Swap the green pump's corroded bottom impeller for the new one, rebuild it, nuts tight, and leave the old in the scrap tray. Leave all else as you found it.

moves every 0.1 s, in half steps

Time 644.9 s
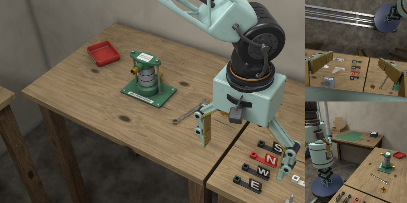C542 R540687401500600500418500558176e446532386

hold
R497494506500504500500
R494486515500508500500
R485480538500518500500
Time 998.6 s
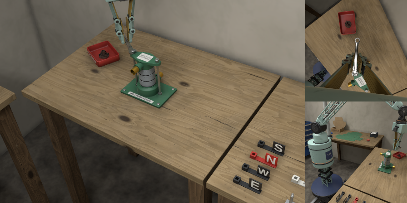C542 R462705569498600499597503525013e417562479

R519500507501520496500
R519500507501520496500
R519500507501520496500
R521498505503520495500
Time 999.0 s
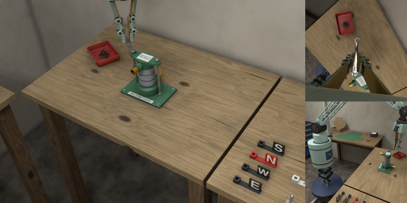C542 R463705569497600499598503519013e418563480

R521498505503520495500
R521498505501520496500
R521500505501520496500
R521498505501520496500
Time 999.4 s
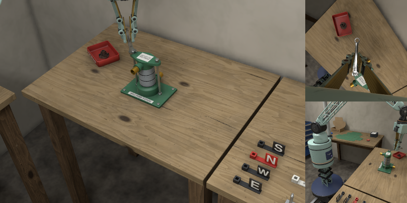C542 R465705570497600499599503512014e419563480

R521498505503518495500
R523500505503520495500
R525500505501520496500
R525500507501520494500
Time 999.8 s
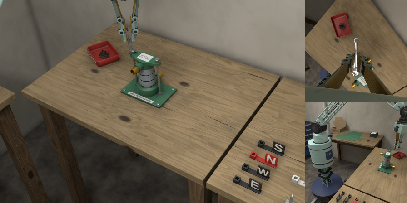C542 R465705570496600498600504507015e420564480

R527500506503522494500
R529498506503522492500
R533498506503520494500
R535498507503520492500
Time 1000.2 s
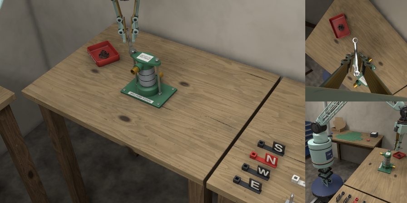C542 R465705570495600499600505500017e420564480

R537498507503522492500
R502502502500498502500 B500500500
hold
hold
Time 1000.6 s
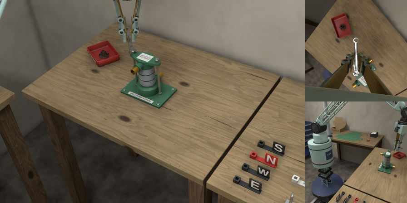C542 R465705570492600498600508505016e421565480

R508500497
hold
hold
R504500499500502498500
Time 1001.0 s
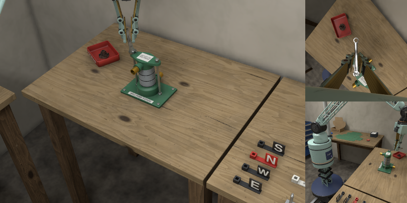C542 R465705570494600499600506505015e421564480

R500500500501494496500
R498498498501490496500
R496498499502490498500
R496498499500490498500
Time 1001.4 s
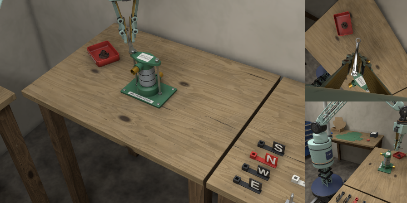C542 R465706570497600499598503518012e419563479

R494498499500490498500
R496498499500494498500
hold
hold
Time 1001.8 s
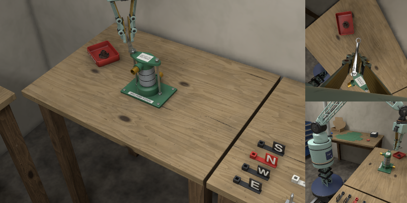C542 R464705570498600500597502522012e418562479

hold
R500500500
hold
R498500502
R497500506
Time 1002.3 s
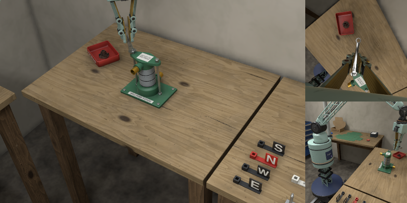C542 R464705570498600499597502522012e418562479

R493500509
R493500511
R493498511500500500500
R493498511
